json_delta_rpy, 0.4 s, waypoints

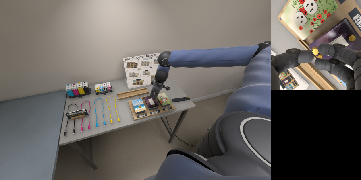R 593 -531 977, 25 -14 -96, -46 85 -25, 3, tips 0 -15 158, 15 12 161, -15 8 159. Base. Head -32 43. Camera 124 -54 1638, 62 -38 -69, -53 -85 0

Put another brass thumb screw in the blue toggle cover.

{"arm": {"position": {"x": 46.5, "y": 108.6, "z": -10.3}, "rotation": {"roll": 8.2, "pitch": 10.4, "yaw": -15.0}, "grip": 0.00, "thumb": {"thumb_x": 0.0, "thumb_y": 1.6, "thumb_z": -0.7}, "index": {"index_x": 0.0, "index_y": -4.8, "index_z": -2.2}, "middle": {"middle_x": 0.0, "middle_y": 0.7, "middle_z": 0.3}}}
